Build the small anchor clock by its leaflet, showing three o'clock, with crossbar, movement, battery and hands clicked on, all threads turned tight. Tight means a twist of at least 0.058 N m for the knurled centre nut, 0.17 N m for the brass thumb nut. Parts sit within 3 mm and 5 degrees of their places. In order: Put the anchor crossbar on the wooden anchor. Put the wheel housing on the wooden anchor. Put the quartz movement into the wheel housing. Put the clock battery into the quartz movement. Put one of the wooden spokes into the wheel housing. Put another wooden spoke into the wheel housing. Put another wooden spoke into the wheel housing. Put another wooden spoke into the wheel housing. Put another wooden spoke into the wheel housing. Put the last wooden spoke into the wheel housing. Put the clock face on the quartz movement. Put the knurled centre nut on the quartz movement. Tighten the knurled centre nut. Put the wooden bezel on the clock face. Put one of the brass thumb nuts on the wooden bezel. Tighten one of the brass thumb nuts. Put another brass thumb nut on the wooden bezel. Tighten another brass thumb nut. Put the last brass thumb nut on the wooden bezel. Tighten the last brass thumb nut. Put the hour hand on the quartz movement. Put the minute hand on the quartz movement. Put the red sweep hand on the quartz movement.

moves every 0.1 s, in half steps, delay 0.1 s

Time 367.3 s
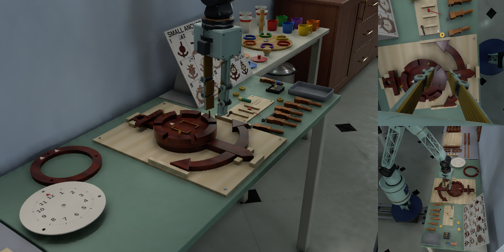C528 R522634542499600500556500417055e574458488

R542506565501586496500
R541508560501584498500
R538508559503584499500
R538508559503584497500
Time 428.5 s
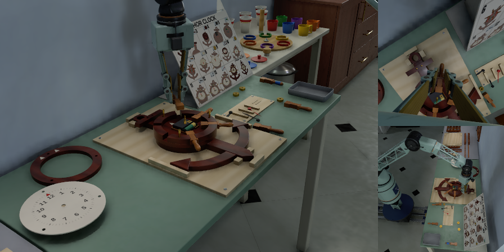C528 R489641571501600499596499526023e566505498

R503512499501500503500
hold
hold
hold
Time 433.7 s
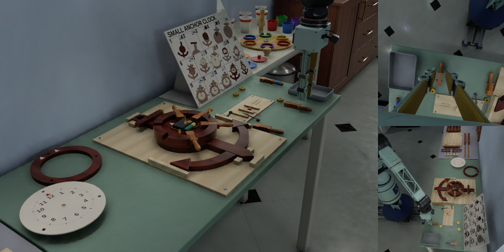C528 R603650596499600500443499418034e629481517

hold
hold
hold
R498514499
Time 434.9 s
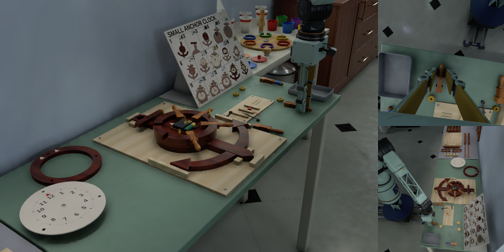C528 R603660596500600500442500419034e627487521

R500500500500500500466
hold
hold
hold
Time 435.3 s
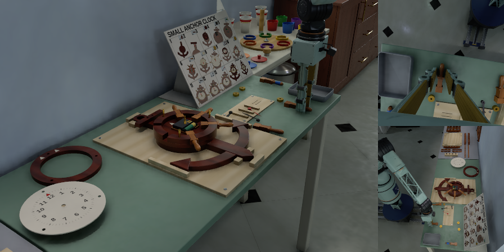C528 R603660596500600500442500419026e627487521

hold
hold
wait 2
R500486500
R495472496
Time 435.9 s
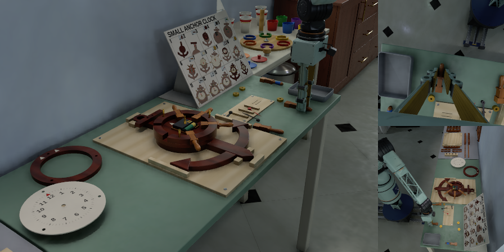C528 R603660596500600500442500419023e627487521

R476462485500502500500
R453462472500504500500
R423462454500512500500
R403466440498522499500
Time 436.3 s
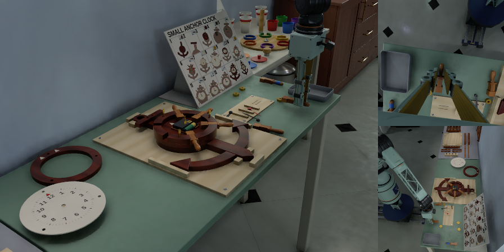C528 R598653592500600501440500420023e625482516

R391470431498532499500
R387472430497540501500
R387474430497544503500
R389474431497546503500
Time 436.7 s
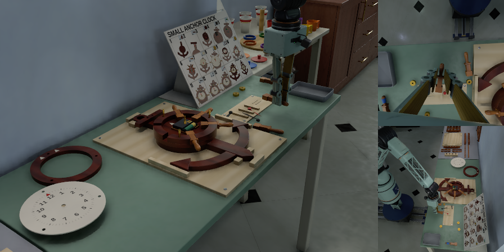C528 R575646578501600502423502436023e613477504

R387474430497548503500
R387474430499550504500
R387474432499548504500
R387474432499548504500
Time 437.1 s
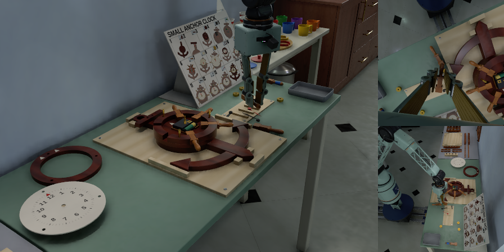C528 R551640563502600501405502468023e600474493

R387474430497548503500
R387474430497548503500
R387474432497548503500
R387474432499548504500
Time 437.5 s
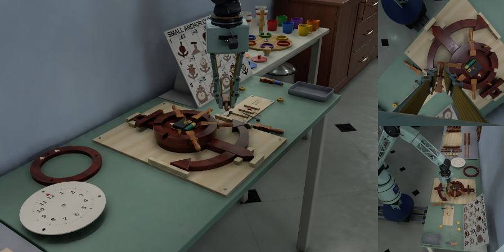C528 R526634548502600501400502504023e588474483

R387474432499548504500
R387476430498548506500
R387484432499544504500
R391496433499536504500
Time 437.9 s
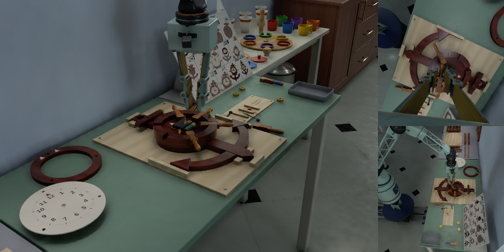C528 R502628533502600501408501540023e577476473

R408524444499526504500
R432550459499516504500
R459566478498508506500
R482564491498504506500
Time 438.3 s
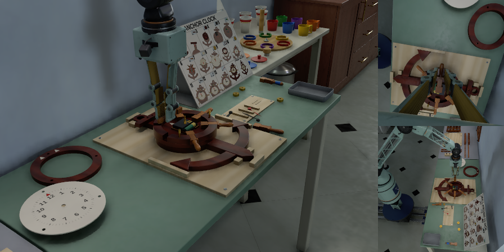C528 R482632520502600501419501558023e564483468

R496546500
R501530503
R504514501
R502504501
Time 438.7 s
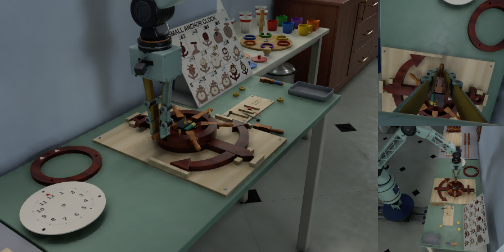C528 R479643519500600500420500560023e560488470

hold
hold
R499502502
R499504502
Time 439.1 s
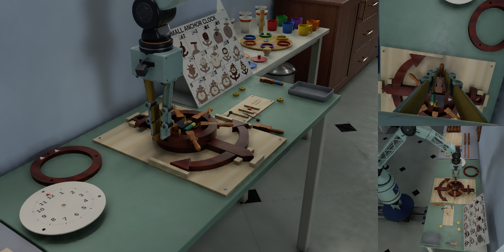C528 R479643519500600500420500560023e560488470

R499508502
R500510500
R500510500
R500510500
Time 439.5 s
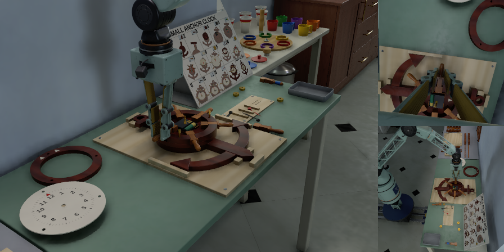C528 R479645519500600500420500560023e560489470

hold
R500506500500500500500
hold
hold
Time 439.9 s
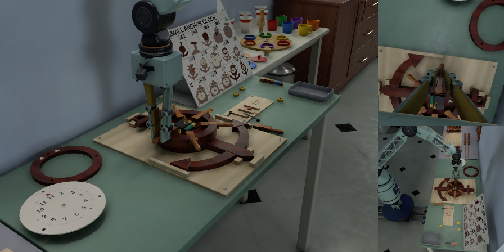C528 R479646519500600500420500560023e559490470

R500506500
R500512500
R500516500
R500512500
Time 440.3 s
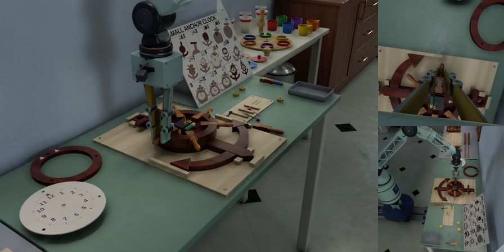C528 R479647519500600500420500560023e559490471

R500506500
hold
R500500500
hold
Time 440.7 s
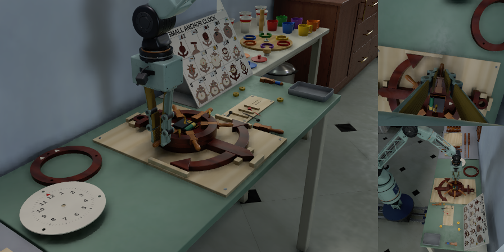C528 R479649519500600500420500560023e558491471

R500500500500500500510
R500500500500500500506
hold
hold
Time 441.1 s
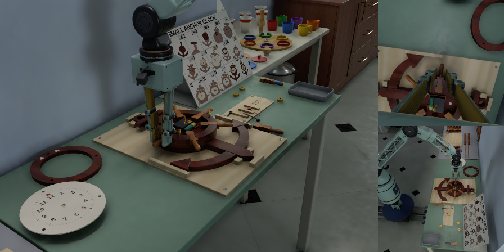C528 R479649519500600500420500560029e558491471

hold
hold
R500488500
R502470501
R507442503500496500500
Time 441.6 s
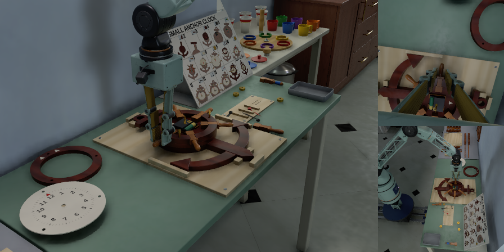C528 R479647519500600500420500560029e559490471

R517424506500490500500
R539422515500476500500
R566440525499462497500
R590472534499450497500
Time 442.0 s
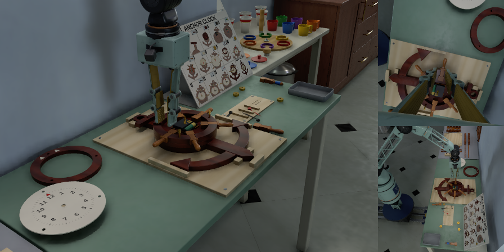C528 R486632521499600501413499549029e566482468

R604496541499440497500
R610514543499434497500
R609522541499432497500
R609524541501434498500
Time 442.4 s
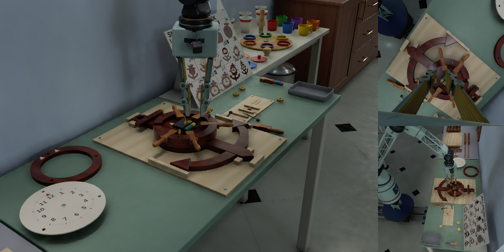C528 R508632530499600500400499504029e579474472

R609524541501434496500
R609524541501434496500
R606524542501436496500
R606522542501438496500
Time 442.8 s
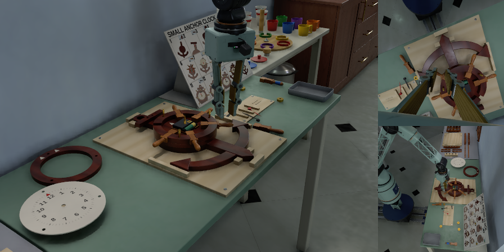C528 R531637539498600500411498455029e591470478

R605526539501438496500
R607526540502438494500
R603526539501448496500
R594528535501462496500
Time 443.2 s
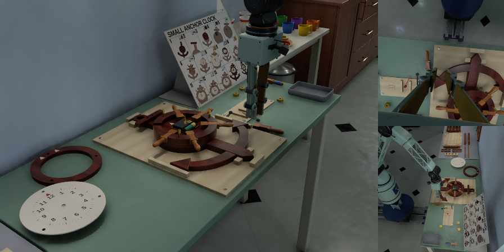C528 R554642548498600500441499420029e601468486

R573534527501480496500
R548536520501492496500
R526532510
R507524503501500496500
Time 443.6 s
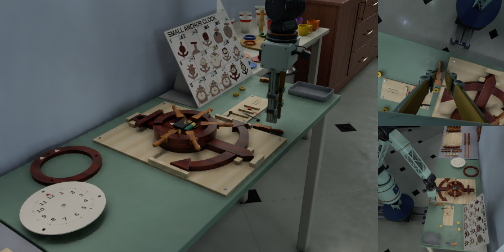C528 R569650553498600499453499412029e608470493

R500512500
hold
hold
hold
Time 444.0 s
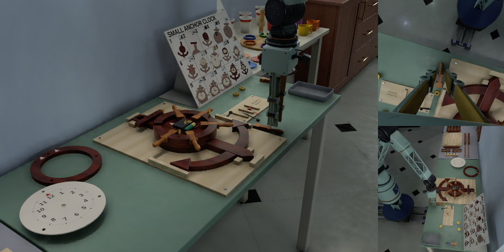C528 R569652553500600500452500412029e607472495

R498510499
R497518501
R499522502
R499520502
